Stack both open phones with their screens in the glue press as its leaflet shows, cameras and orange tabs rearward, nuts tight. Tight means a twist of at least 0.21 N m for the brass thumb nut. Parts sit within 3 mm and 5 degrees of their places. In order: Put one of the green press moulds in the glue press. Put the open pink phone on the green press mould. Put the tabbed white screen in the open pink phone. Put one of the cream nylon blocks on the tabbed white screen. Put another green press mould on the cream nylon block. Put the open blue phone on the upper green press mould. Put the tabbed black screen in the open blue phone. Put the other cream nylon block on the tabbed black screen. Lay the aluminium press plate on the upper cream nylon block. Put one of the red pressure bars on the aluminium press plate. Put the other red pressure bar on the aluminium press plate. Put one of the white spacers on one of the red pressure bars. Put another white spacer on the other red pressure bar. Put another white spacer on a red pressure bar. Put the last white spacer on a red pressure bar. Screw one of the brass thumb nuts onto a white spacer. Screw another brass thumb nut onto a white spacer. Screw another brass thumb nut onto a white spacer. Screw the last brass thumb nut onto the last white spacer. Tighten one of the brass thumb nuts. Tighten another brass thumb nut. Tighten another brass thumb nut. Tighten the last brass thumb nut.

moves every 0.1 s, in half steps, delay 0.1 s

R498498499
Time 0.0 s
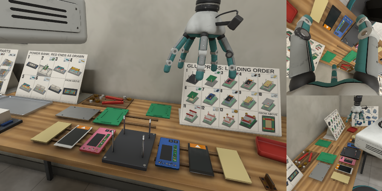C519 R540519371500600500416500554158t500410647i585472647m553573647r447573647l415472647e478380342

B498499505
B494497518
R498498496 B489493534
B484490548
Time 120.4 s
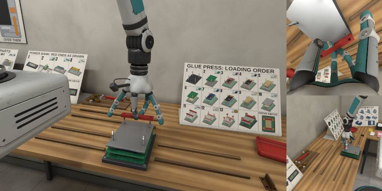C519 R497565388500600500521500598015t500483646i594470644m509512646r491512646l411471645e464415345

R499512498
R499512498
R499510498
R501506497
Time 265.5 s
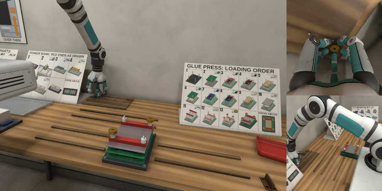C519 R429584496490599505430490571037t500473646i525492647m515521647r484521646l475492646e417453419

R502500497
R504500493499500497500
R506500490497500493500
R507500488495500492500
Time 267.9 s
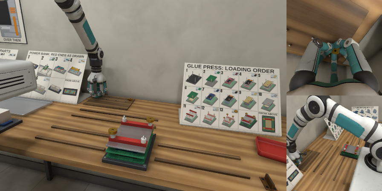C519 R432584492500600500430500571021t500487640i513492643m514516644r487517644l487494642e415452419

R507474492i471517471
R509476493
R505484496
Rt500517488i471518471m474470467r523468469
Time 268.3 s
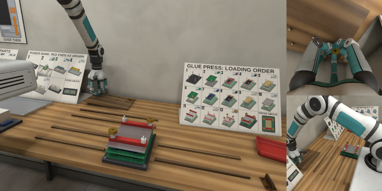C519 R433580491500600500430500571021t500488640i513492642m514516644r486517644l487494642e416449417

R501498498
hold
Rt500516489i472518472m475468466r526469468
Rm477467466l529517473
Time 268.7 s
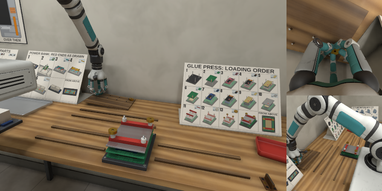C519 R433580491500600500430500571021t500488640i512495641m509519644r482514644l487492642e416449417

Ri473513475m482463465r532472466l525522474
Rt500513491i473506478m488459466r536476467l520525478
Rt499513491i474503479m492457465r539479467l519526478
R503498490t499513491m492457465r540479466l518528478
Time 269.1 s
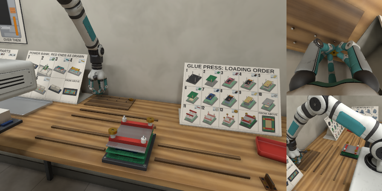C519 R433580491500600500430500571023t500490639i511502639m501523643r477509643l492490640e416449417

R512498477t499513491i473503478m493458467r540479466l517529478
R521496466t499513491m493458467r540480467l517531478
R525496462t498513491i472504476l516532478
R524500461t498513491i470507475m488459465r537477466
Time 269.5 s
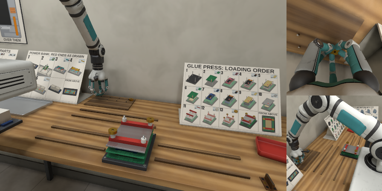C519 R436580486500600500430500571021t500489640i513496642m512519645r484515644l490492641e417446415

R523500462t499512492i473515475m474466462r528469464l520523478
R520504467t500516488i475516476m464490478r509463472l515489495
R514512476t500516487i476517476m470494484r500463479l519479492
R506516485t500514490i479516480m472497487r498466483l517480494
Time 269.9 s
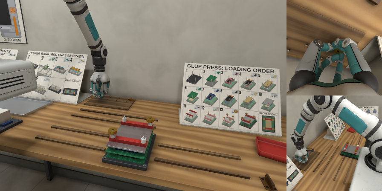C519 R441581478500600500430500571023t500489641i508488640m521494635r508524639l495518632e420443413

R504516493t500511492i483516485m475501492r498472487l514483494
R502512497t500511493m476503494r500474487l515486492
Rt500510493i483517486m477503495r502475487l516488491
R500500500t500506496i490507493m490499497r504488493l509497494
